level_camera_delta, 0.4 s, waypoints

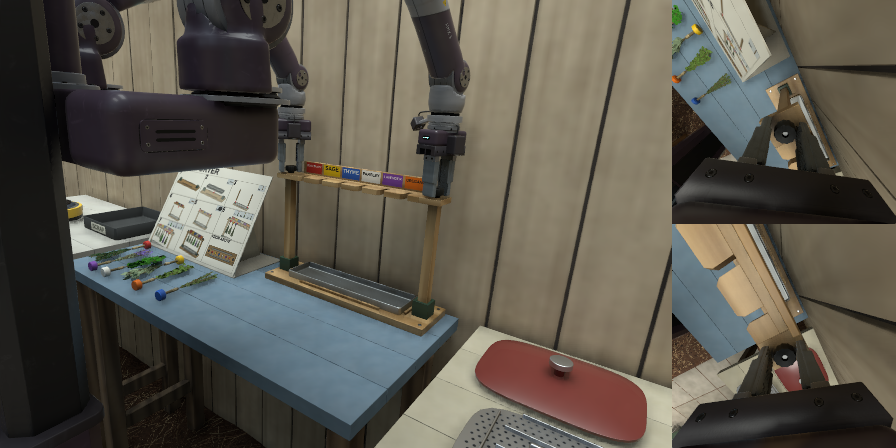R 218 151 868, 0 100 0, 81 0 59, 35. L -113 152 1112, 0 100 -1, 96 0 28, 35. Base. Camera 1277, 1 26 96, 100 -5 0

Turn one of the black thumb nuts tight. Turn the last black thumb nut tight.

R500500501499486500500 L500500500500486500499 B500500500
